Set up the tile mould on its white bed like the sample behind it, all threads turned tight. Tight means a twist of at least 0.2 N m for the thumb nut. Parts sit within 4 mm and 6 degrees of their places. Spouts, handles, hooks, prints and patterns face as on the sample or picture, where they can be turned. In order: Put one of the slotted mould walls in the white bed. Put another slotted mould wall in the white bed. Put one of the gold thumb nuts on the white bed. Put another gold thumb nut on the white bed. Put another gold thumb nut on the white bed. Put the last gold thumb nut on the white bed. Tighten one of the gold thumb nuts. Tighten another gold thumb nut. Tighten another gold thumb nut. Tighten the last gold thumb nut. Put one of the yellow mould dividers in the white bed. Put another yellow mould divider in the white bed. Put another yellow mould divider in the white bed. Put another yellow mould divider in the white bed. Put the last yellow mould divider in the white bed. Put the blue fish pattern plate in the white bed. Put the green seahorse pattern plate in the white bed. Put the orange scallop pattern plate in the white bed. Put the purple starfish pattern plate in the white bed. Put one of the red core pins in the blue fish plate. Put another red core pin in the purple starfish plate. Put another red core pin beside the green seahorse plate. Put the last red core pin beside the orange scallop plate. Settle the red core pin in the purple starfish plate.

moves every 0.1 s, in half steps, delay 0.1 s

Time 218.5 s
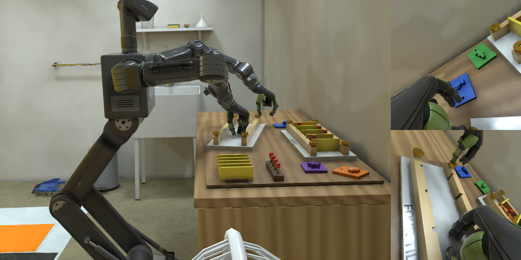C512 R544597710499600503583499555017t515530624i523563625m506562625r490541566l478539560e516524622 L584588762499600500401499485035t511479624i523429625m506429625r490460566l479461560e506517807

Rt501501501 L455498473t503499500e491484506
L447498500
L450500522t499507501
L466502524t496507501
L483502514t495505501
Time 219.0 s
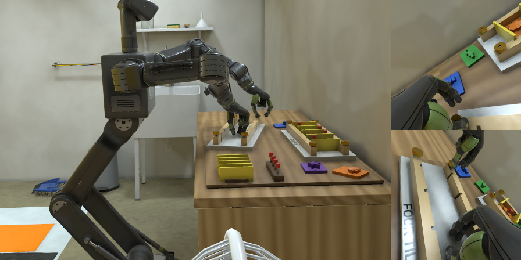C512 R544597710499600503583499555016t516532624i523563625m506562625r490541566l478539560e516524622 L574588758500600500401500485031t519475624i523429625m506429625r490460566l479461560e502515810

Lt499501500
Lt500499500
hold
hold
L519498520502500500500
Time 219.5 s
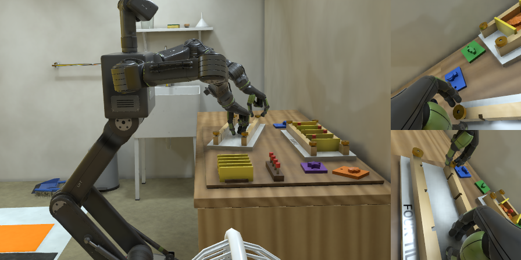C512 R544597710499600503583499555016t515531625i523563625m506562625r490541566l478539560e516524622 L572588760500600501401500485034t515478624i523429625m506429625r490460566l479461560e500515812

L539498536
L553500525
L560498503500500498500
L545498473t503494499e529498465
L519500457e525492466
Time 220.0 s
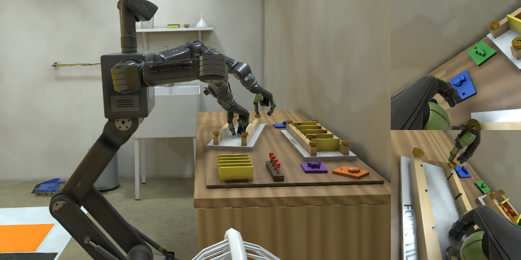C512 R543597710499600503583499555016t514531625i523563625m506562625r490541566l478539560e516524622 L582588765500600501401500485036t513480624i523429625m506429625r490460566l479461560e503516810

L483500459t501499500
L453498474
L445498500
L452500525t498505501
L483502543t495506501
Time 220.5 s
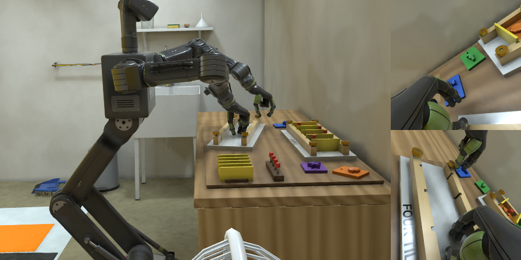C512 R544597710499600503583499555017t516531625i523563625m506562625r490541566l478539560e516524622 L577588757501600501401501485029t519473624i523429625m506429625r490460566l479461560e504515808

L519502549t493504500
L548502532e510502490
Rt500499500 L561500507t496494499e528502469
L548498475t500492499e529500465
L517500459t502495500e526498468
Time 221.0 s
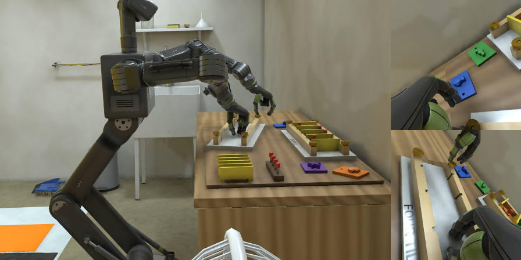C512 R543597710499600503583499555016t514531624i523563625m506562625r490541566l478539560e516524622 L582588765500600501401500485037t511481624i523429625m506429625r490460566l479461560e503516810

Rt501501500 L481498461t503498500
L453498474
L447498500
L452500523t499508501
L483502543t496509501
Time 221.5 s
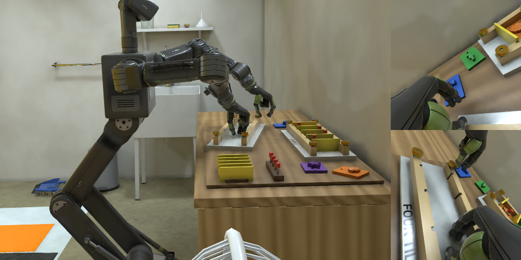C512 R544597710499600503583499555017t516531624i523563625m506562625r490541566l478539560e516524622 L578588757501600501401501485027t519471623i523429625m506429625r490460566l479461560e504515808

L517504549t493507501
Rt500500501 L547504535e506500492
L561502509t495495500
L548498477t500491500
L519500457t502493500
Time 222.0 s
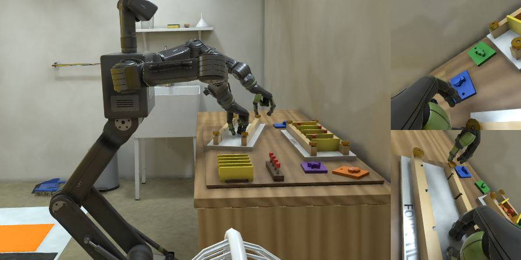C512 R543597710499600503583499555016t514531624i523563625m506562625r490541566l478539560e516525622 L582588765500600501401500485040t511483625i523429625m506429625r490460566l479461560e503515809

Rt501501501 L483500459t504496500
L453498474t503498499
L445498500t502502500
L450500522t500508501e471492533
L466502524t497507501
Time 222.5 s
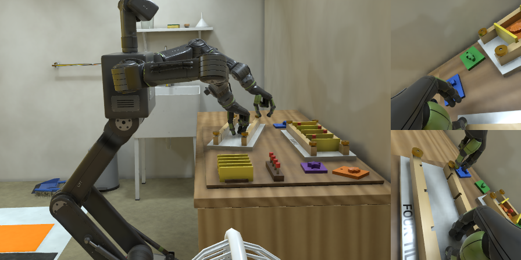C512 R544597710499600503583499555016t516531625i523563625m506562625r490541566l478539560e516524622 L577588757501600501401501485028t518472623i523429625m506429625r490460566l479461560e504515808

L483504514t495505500
L495504503t498501500
L500502498t500499500
hold
Lt500488500i500511500m500511500
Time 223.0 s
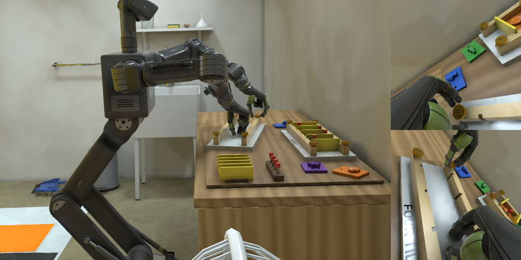C512 R544597710499600503583499555016t515531625i523563625m506562625r490541566l478539560e516524622 L572589760501600501401501485035t515479624i523429625m506429625r490460566l479461560e501514812

Lt500488500
Rt501500500 Lt500497500i500503500m500502500
Lt501490497i499503499m500503498r500500499l500500499
Lt503476491i498510496m500510495r500500497l500500497
Lt505464483i498517493m499517492l501500497
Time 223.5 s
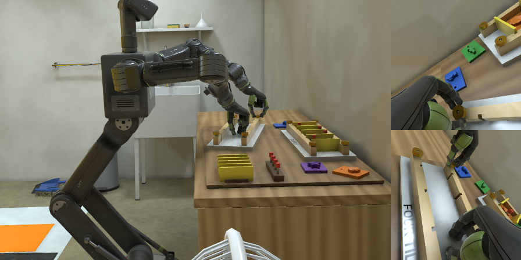C512 R544597710499600503583499555016t515531624i523563625m506562625r490541566l478539560e516524622 L572589760500600501401500485020t515470624i523435625m506435625r490460566l479461559e501514812

Li498518493r500500497
Lt503471488i498516495m499514494r500500497l501499497
Lt503474490i497514496m500513495r500500497
Lt504471488i497516495m500515494r500500497
Lt504470487i497516494r500500497l500500498
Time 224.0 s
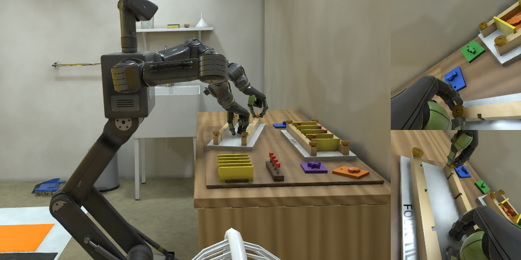C512 R544597710499600503583499555016t515531624i523563625m506562625r490541566l478539560e516524622 L572589760500600501401501485017t515468624i524436625m505437625r490460561l479460555e501514812

L502498500500512500500l500500498
L502498500500534500500r500499497l500500498
L502498500500550500500t504468486i498516494l500499498
L502498500500556500500
L502498500500544500500
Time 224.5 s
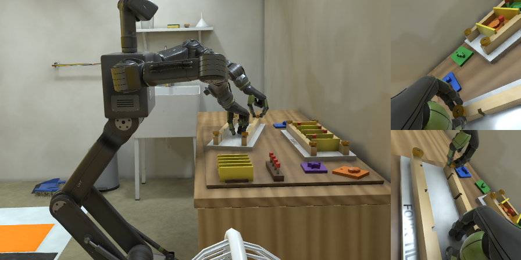C512 R544597710499600503583499555016t515531624i523563625m506562625r490541566l478539560e516524622 L572589760500600502401500512016t517469624i524437625m505438625r491459557l479460552e498515815

Lt501469486r499499499l500499499
hold
Lt500470487m501512494r499498499
hold
hold
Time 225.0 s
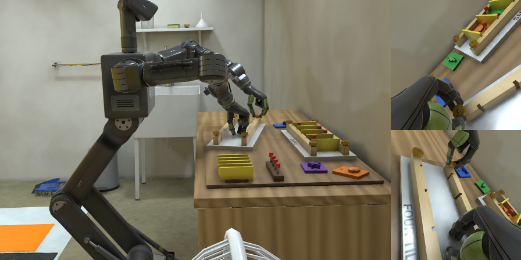C512 R544597710499600503583499555016t515531624i523563625m506562625r490541566l478539560e516524622 L572589760500600502403500526016t517469624i525437625m506438625r490458556l478458551e496516817

L500498498500524500500
L500498498500548500500t499470487i496514495
L500498498500556500500
L500498498500552500500
L502498498500532498500
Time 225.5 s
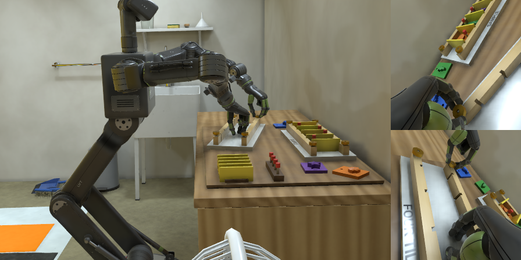C512 R544597710499600503583499555017t515531624i523563625m506562625r490541566l478539560e516524622 L572589760500600501417499555017t517469624i524436625m506437625r490458556l478458551e495518818

L500498498500512498500
hold
hold
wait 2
L502498498500524502500
L502498500502548502500
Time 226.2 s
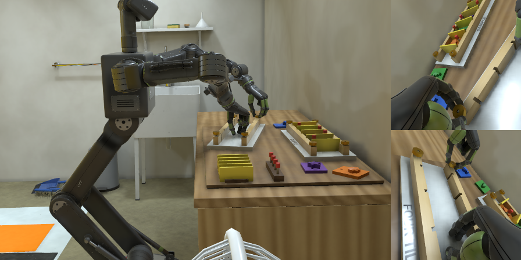C512 R544597710499600503583499555017t515531624i523563625m506562625r490541566l478539560e516524622 L572589760501600501422500563017t517468624i524436625m506437625r490458556l478458551e495521819

L500498500500556500500t498470487i498516494
L500498498500554498500
Rt501501500 L500498498500534498500
hold
L499498496500504500500
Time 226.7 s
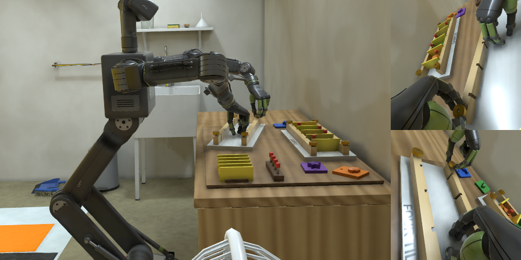C512 R544597710499600503583499555017t515531624i523563625m506562625r490541566l478539560e516524622 L572589760501600501454500589017t517468624i525436625m506437624r490458556l478458551e498528817

hold
hold
L500498498500524500500e510502490
L500496498500546500500
Rt501502501 L499496496500556500500t496470487m500513495
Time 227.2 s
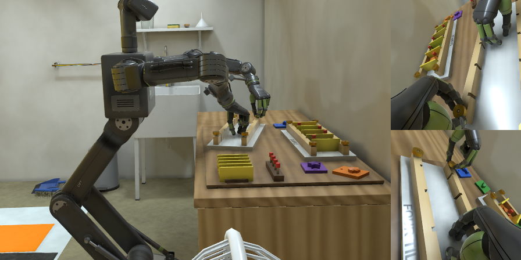C512 R544597710499600503583499555017t515531624i523563625m506562625r490541566l478539560e516524622 L572589760501600500465500594017t517468624i525436625m506438624r490458556l478458551e501529815

L497496497500554500500
L497496497500534500500
hold
Rt501503500 Lt494471487i497515495m500510495
hold
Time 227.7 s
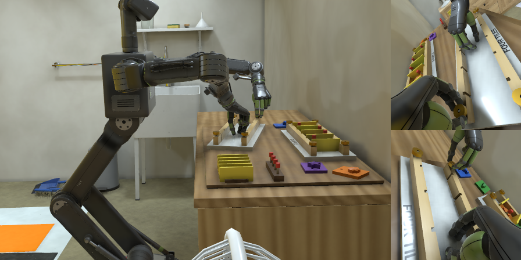C512 R544597710499600503583499555017t515531625i523563625m506562625r490541566l478539560e516524622 L573589760501600500494500600017t518469624i524436625m506438625r490458556l478458551e505531810

hold
L495498497502526500500t494472488
Rt502503499 L497498497502550500500
L497498497500558502500e541502444
L498498498500554500500t492472488m500512495
L500498498502534500500
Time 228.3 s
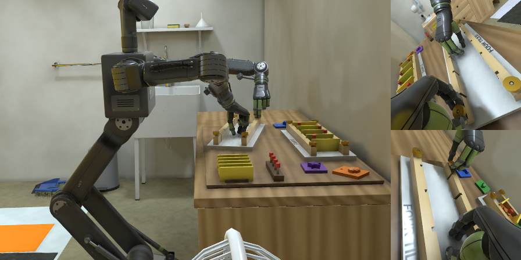C512 R544597710499600503583499555016t515531624i523563625m506562625r490541566l478539560e516524622 L572589760500600500522500598017t518469624i524437625m506437625r490458556l478458551e510532803

hold
Lt491471487m500513494
hold
hold
L504498499502492500500t495485495i499506498m500507497
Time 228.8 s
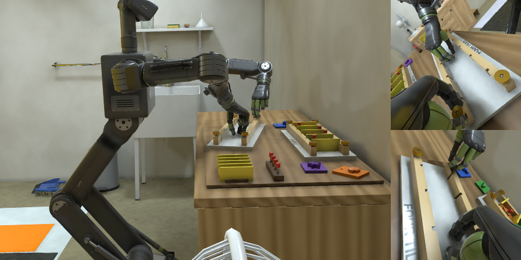C512 R543597710499600503583499555016t515531624i523563625m506562625r490541566l478539560e516524622 L572589760500600500536500593016t519468624i524438625m506437625r490458556l478458551e513533799

L504498499502484500500t501500500i500499500m500501500
L504498499500480498500t500502500i500498500m500498500
L504498501500474500500t500504500i500496500m500496500
L502500502502448500500t498506500i500494500m500494500r500501502l500501501
Rt501502501e502518498 L500500502502422500500t496506500i499493500r501503503l501503503e448480569
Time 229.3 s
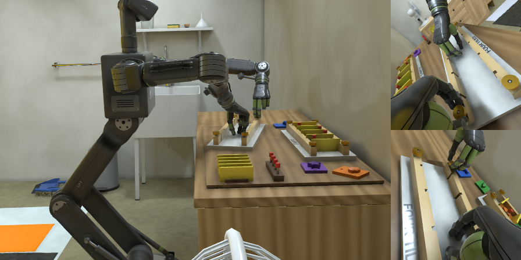C512 R544597710499600503583499555016t516532624i523563625m506562625r490541566l478539560e516524622 L572589760500600500516500599023t520472624i524435625m506434625r490458556l478458551e510533803

L497500503500410500500t496504500i499497500r500502506l501502505
L496498501500410500500t497501500r500501504
L496500499498428500500r500500503
Rt501501500 L500498498498452498500r500500502l500499503e479474517
L502500498500474500500r500500502
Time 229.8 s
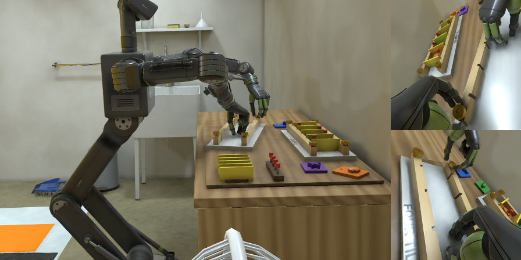C512 R543597710499600503583499555016t515532625i523563625m506562625r490541566l478539560e516525622 L572589760500600501446500584032t515477624i523430625m506430625r490460562l479461556e497527818

L502500498r500500502l500500503
Lr500500502
Lr500500502
Lt500489500i500510501m500511500r500500502
Lt500491499i500503500m500504499r500499500
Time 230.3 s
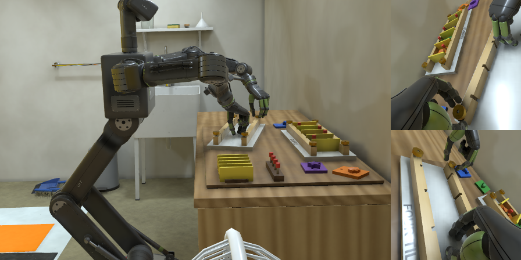C512 R544597710499600503583499555016t515531625i523563625m506562625r490541566l478539560e516525622 L572589760500600501440499580031t515476624i523431625m506430625r490460565l478461559e496524818

Lt500497500i500502500m500504500r500500501
Lt500494498i500505498m500504498
Lt502479493i499513497m500512496r500500498l500500498
Lt504466486i498519494m500518492r500500497
Rt501501500 Lt504464483i497520493m499519491l501500497
Lt504464483r500500497
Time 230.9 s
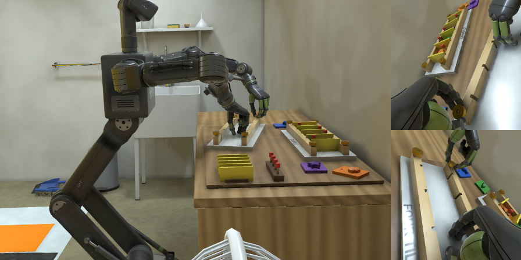C512 R544597710499600503583499555016t515531625i523563625m506562625r490541566l478539560e516525622 L572589760500600501440499580018t516470624i524437625m506437625r490460564l478461558e496524818

Lt503464483r500500497l501499498
L502498500l501499498
Lt502466484m501517492r500500497l500500498
L502498500500514500500t501469486i497517494m501516493l500500498
L502498500500538500500t500470487i497516494m500515493r500499497l500500498
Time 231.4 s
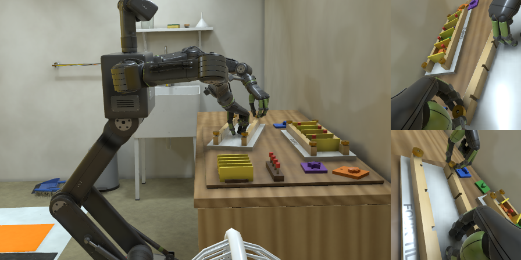C512 R543597710499600503583499555016t515532624i523563625m506562625r490541566l478539560e516525622 L572589760500600501440499580016t517469624i524438625m505437625r490460560l479460555e496524818

Rt501500500 L500498500500554500500t499471488i497516494m499514494l500499498
L500498500500558500500t497472488i497516494m500513494l500499498
L502498500500560500500t495474490i497515495m501512495r499499498
L502498498500560500500t493475490l500499499e537508457
Rt501501501 L498498498500560500500t494476490m500511495r499499499
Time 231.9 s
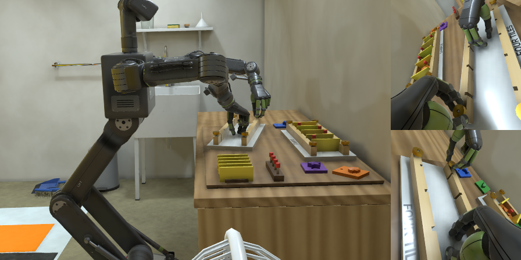C512 R544597710499600503583499555017t515531624i523563625m506562625r490541566l478539560e516525622 L572589760500600501481499598016t520468624i525437625m505439625r490459557l478459552e503531813

L495498497500560500500t494476491m501509496r500498499
L493498497500548500500t493477491m501507496
L493498497502526500500t492478491m501506497
Rt500502500 Lt490478491m501505497
Rt500503500
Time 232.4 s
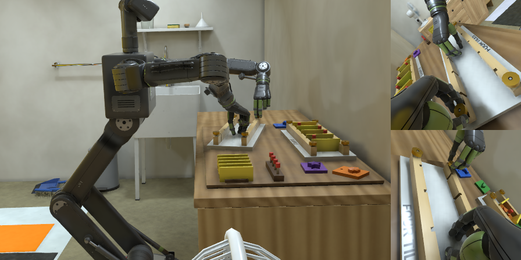C512 R544597710499600503583499555017t516530625i523563625m506562625r490541566l478539560e516525622 L573589760501600500523500597015t522468624i524435626m505441624r490457556l478458551e510532803

L491496498500502502500t489478491
Lt489477491i497517494
Lt488477491
Lt494488497i499509498m501503499
L494498499t501500500i501500500m500501500
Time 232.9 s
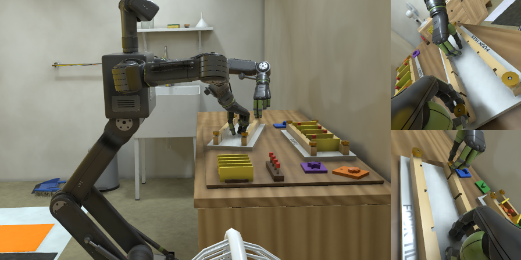C512 R544597710499600503583499555017t515531625i523563625m506562625r490541566l478539560e516525622 L573589760501600500523500597015t521469624i524435626m505441624r490457556l478458551e510532803

Lt500502500i500498500m500498500
Lt500504500i500496500m500495500
Lt497506500i499494500m500490500r500501502l500501501
L496500501t495506500i499496500m501490500r500503503l500500503
Lt495503500m502493500r500501505l500501503
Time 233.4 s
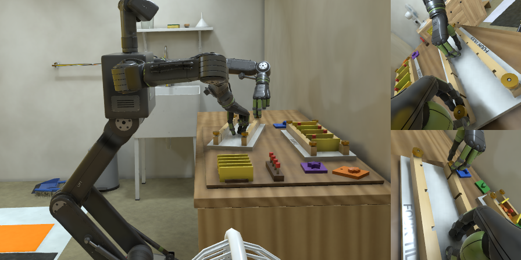C512 R543597710499600503583499555016t515532624i523563625m506562625r490541566l478539560e516525622 L572589760500600500525500597025t521473624i525431626m504436625r490457556l478458551e511533802

Lt496501500i500501499m502498500r500501503l501502506
Lr500499505
Lr500501505l500500503
Lt499500500r500501505l500500502
Rt501501500
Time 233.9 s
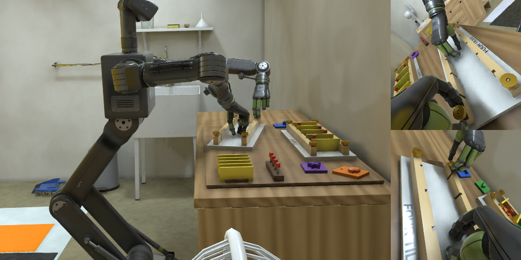C512 R543597710499600503583499555016t515532624i523563625m506562625r490541566l478539560e516525622 L572589760500600500525500597031t516477624i524430625m506430625r490459563l478460558e511533802

hold
R499516496t502491500i500508500m500509500
R497498497t502490500 Ll501500501
R498478498t501488500
R496454499t500491500e495470495
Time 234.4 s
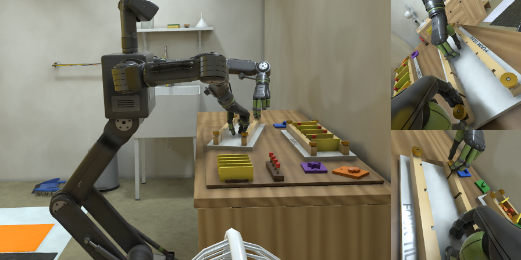C512 R544597710499600503584500555026t517528624i523568625m506568625r490541566l478539560e516525622 L573589760500600500524500597031t515477624i524430625m507430625r490460566l478461559e511533802

R495444497500496498500t498498500e492460494
R495446497500490498500t498502500e490462490
R494456493500482500500
R491466486500472500500
R489476480500466500500 L497488497t500495500i500504500m500504500
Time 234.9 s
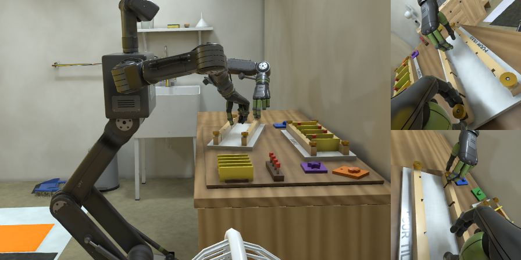C512 R543585709499600502579499561034t515522624i523571625m506571625r490541566l478539560e513516620 L572589760500600500524500597031t515477624i524430625m507430625r490460566l479461560e510532803

R486486476500462500500 L495470495500498500500
R485490477500462500500 L485462479502488500500i500504500m500504500
R485492477500464500500 L469468454502476500500t500496500i500505500m500504500e478472530
R485494479500464500500 L457480436500468500500i499501500m500501500
R485496479500462500500 L456488432500462500500t501485496i499507498m499506498r500500498l500500498
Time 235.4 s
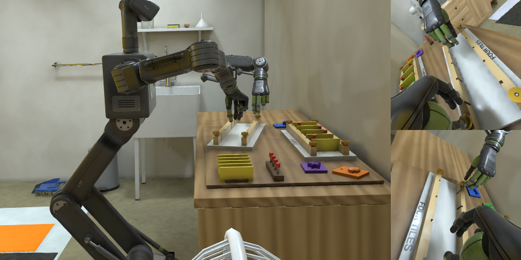C512 R540581704499600502555499584033t515523624i523571625m506571625r490541566l478539560e508514611 L570583755501600501516499599022t515471624i524435625m506435625r490460566l479461560e507528807

R485498479500462500500e491514479 L456496434500462500500t500496499i499502500m500502500r500500499l500501500
R487498478500464500500 L459498435498462500500t501488496i499507498m500506498r500500498l500500498
R487498478500464500500 L459498435498462500500t499502501i500499501m500500501r500500501l500500501
R485500479500462500500 L457498436500462500500t500493498i500503499m500504499r500499498l500499498
R487498478500462500500 L456500434500462500500t499509503i501496502m500497502r500500501l500500501e502462489
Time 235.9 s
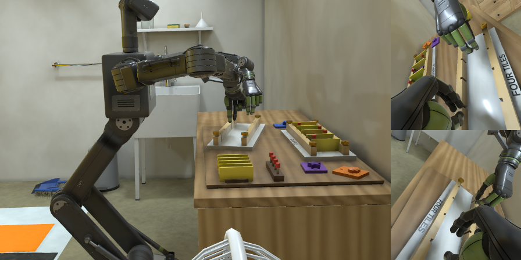C512 R536581698498600502520498598033t515523624i523571625m506571625r490541566l478539560e506521604 L557582736501600502477499597005t516461622i523441624m506440624r490460565l479461559e502521813

R485498481500462500500 L456502432498464500500i501497501e509450475
R487498480500462498500 L460508441498470500500e512458473
R487500480500462498500 L472514459498478500500e513474475
R488500482500464500500 L485514479498486502500
R486498483498464500500 L492508494
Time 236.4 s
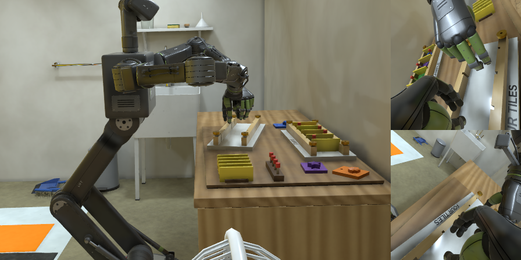C512 R533581692498600502484498599033t515523624i523571625m506571625r490541566l478539560e506527603 L548585722501600501452500588016t515468624i524438625m506438625r490460566l479461559e504512807

R486498483498464498500 L496500499500498500500
R486498483500464498500
R485498481500462500500e506502509
R487498480500462500500
R487498480500464500500
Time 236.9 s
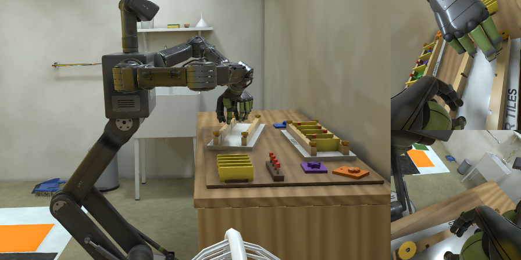C512 R530581688499600501455499589033t515523624i523571625m506571625r490541566l478539560e506528604 L548585721500600501451499587016t515469624i524438625m506438625r490460566l479461559e504512807

R485498481500464500500
R485500481498464500500
R485500481498464500500
R485498481500464500500
R485498479500462498500e506500509
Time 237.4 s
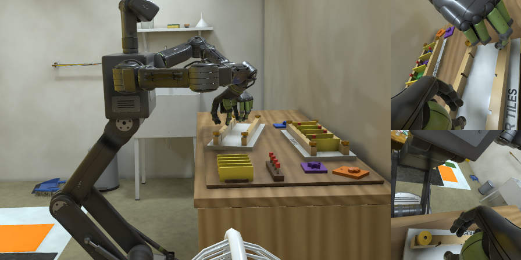C512 R527581683499600500427499569033t515523624i523571625m506571625r490541566l478539560e508530606 L548585721500600501451499587016t515469624i524438625m506438625r490460566l479461559e504512807

R485500477500464498500e507494511
R485500477500464500500
R482502475500464500500
R482500475500464500500
R485506477498466500500
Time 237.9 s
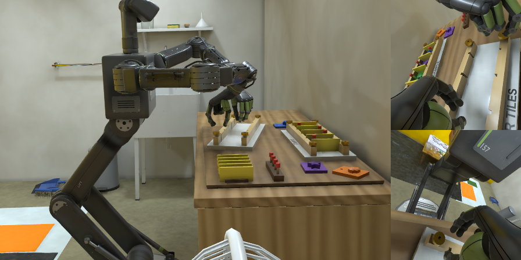C512 R523581676500600501407499536033t515523624i523571625m506571625r490541566l478539560e509530608 L548585721500600501451499587016t515469624i524438625m506438625r490460566l479461559e504512807

R488508484498474500500
R492506490500484500500
R495502495500492500500
hold
hold
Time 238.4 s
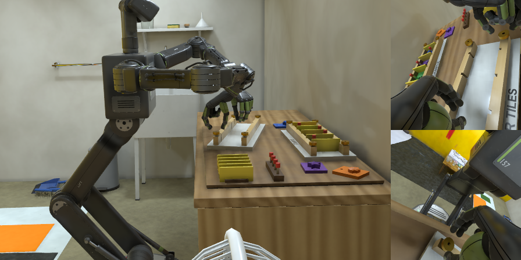C512 R521583673499600501402499519033t515523624i523571625m506571625r490541566l478539560e509531608 L548585721500600501451499587016t515469624i524438625m506438625r490460566l479461559e504512807

hold
hold
R498498500
R498498502
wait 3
L496514499
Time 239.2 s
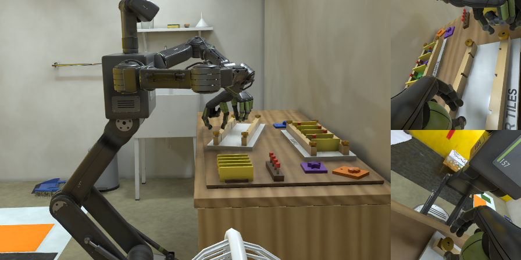C512 R521583673499600500402499519033t515523624i523571625m506571625r490541566l478539560e510531609 L548585721500600501451499587016t515469624i524438625m506438625r490460566l479461559e504512807

R498500498 L496530499
R498510498 L496542499
R496520501502500498500e500504498 L498544500
R496522501 L498540500
R493518497 L498534498500500498500
